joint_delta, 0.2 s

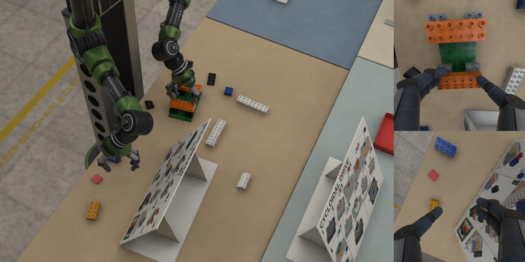R joints 24 -17 105 -38 -100 -74, 277 -381 163, 0 0 -100, 68 74 0, 63, tips 0 -40 145, 12 40 146, -12 40 146. L joints -69 -21 94 -42 -69 -86, 230 30 81, 1 -1 -100, 98 18 0, 61, tips 0 41 145, 12 -32 145, -12 -44 145. Torso joints 823. Base. Camera 940 -926 1536, -32 48 -82, 81 58 2

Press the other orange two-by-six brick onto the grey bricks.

R500500503500498498501t500500500m500500500 L497497514504487494486t500495500i500496501m500506501 T499 B500500500
